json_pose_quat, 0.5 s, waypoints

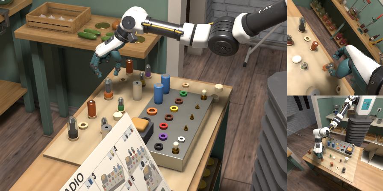R 587 -490 124, 0 0 -100, 100 7 0, 42, tips 14 18 124, 24 75 125, 6 75 125, -10 40 66, -21 39 60. Base. Camera 504 862 882, -3 -84 -53, -100 3 0
{"arm": {"position": [0.587, -0.490, 0.124], "rotation": [0.002, -0.681, -0.733, 0.000], "gripper": 0.042, "thumb": [0.014, 0.018, 0.124], "index": [0.024, 0.075, 0.125], "middle": [0.006, 0.075, 0.125], "ring": [-0.010, 0.040, 0.066], "little": [-0.021, 0.039, 0.060]}, "base": [0.000, 0.000, 0.000]}

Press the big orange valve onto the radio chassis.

{"arm": {"position": [0.583, -0.488, 0.128], "rotation": [0.001, -0.681, -0.733, 0.000], "thumb": [0.015, 0.018, 0.124]}, "base": [0.010, -0.005, -0.012]}
